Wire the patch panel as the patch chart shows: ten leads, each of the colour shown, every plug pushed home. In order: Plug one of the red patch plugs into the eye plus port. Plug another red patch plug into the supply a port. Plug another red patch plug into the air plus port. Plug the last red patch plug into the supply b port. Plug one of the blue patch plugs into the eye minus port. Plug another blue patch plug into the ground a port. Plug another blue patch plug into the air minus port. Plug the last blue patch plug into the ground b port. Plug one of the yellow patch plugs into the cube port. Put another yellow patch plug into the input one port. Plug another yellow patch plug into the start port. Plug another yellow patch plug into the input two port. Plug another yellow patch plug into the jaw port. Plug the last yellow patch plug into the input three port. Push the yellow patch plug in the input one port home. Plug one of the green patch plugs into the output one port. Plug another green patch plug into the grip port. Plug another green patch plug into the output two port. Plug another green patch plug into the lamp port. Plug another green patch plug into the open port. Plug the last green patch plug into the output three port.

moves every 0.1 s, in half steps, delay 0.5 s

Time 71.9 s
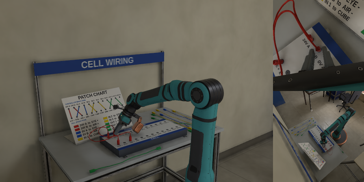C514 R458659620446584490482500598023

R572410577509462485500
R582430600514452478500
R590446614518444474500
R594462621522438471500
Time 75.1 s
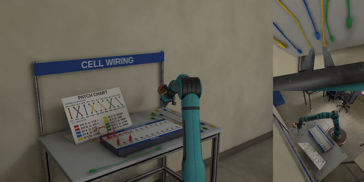C514 R543657742467582546419500442023

R499494494
hold
hold
R498496496
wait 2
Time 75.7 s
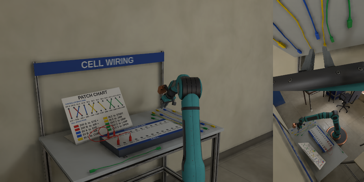C514 R543657742466582546419500441023

hold
R498508496510496506500
R497520498518492513500
R497534498527492521500
R497538501532496524500
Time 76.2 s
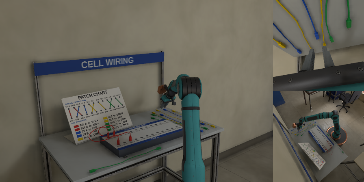C514 R543657742466582546419500441023

R496544502534502525500
R497544505530506521500
R496546507520508513500
R496544507
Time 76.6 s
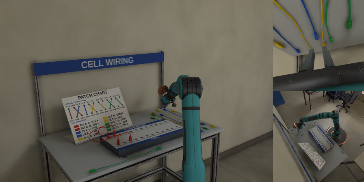C514 R542661742458574553421499438023

R497530505
R497516501
hold
R499498497
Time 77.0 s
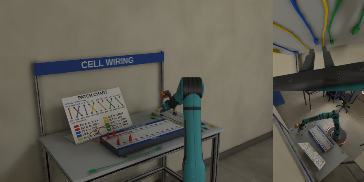C514 R541668743452560564420500440023

hold
hold
hold
R499498497500500500477
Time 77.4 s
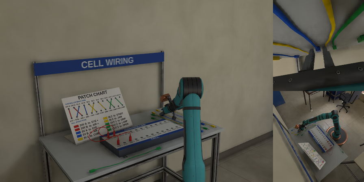C514 R541672744452559565419500441023

hold
hold
hold
hold
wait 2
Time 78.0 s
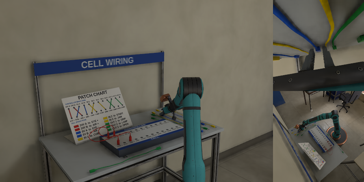C514 R541672744452559565419500441011

hold
R500498500
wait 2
R503478495498496499500
R505454489495492497500
R510420480490490494500
R517396473486490489500
R525374466478496486500
R533362457471504482500
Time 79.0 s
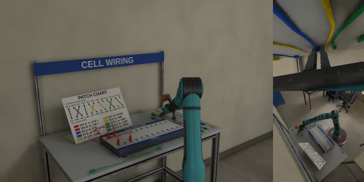C514 R541671744452559564420500440011

R543358449465516481500
R549358443463528480500
R554360439460540480500
R557360439460550480500
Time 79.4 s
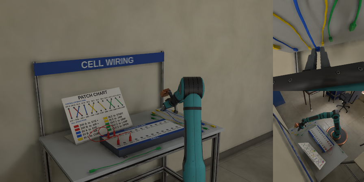C514 R543657740452566558423499436011

R555364437460560485500
R554370439462568489500
R548378440466574493500
R543386442471576498500
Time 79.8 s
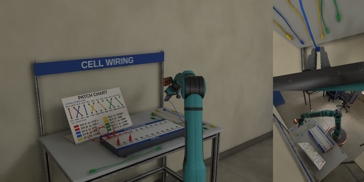C514 R551634732466582547415495448011

R539392444473578502500
R535398444475578506500
R532404447480578509500
R528406447484578511500
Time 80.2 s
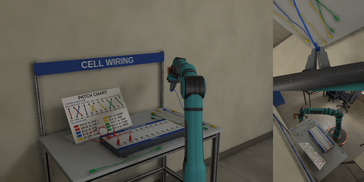C514 R561609721490593535401494489011

R525408447487578513500
R521410447488578516500
R517412442490578520500
R510412438494578522500
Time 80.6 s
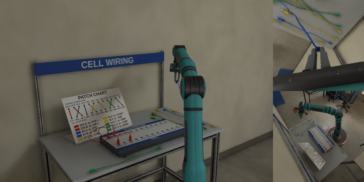C514 R567594713500597525405492530011

R494416426495578523500
R476424417494576525500
R455440409492576528500
R438454403490574531500
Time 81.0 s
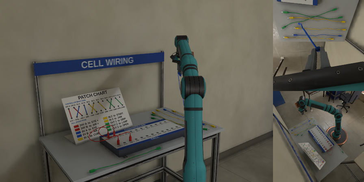C514 R571579704501598518429488570011

R425466397486572534500
R415474394485570536500
R410482391486570538500
R410484391486566538500
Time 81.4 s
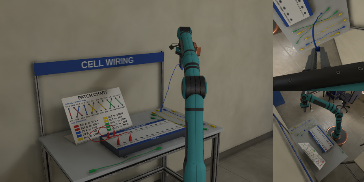C514 R569567692495599516469483594011

R417486398489554533500
R431488410490540527500
R454492441494524517500
R477496469
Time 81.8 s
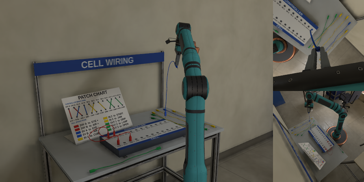C514 R554562672480597514519490598011

hold
R499500497499500502500
hold
hold
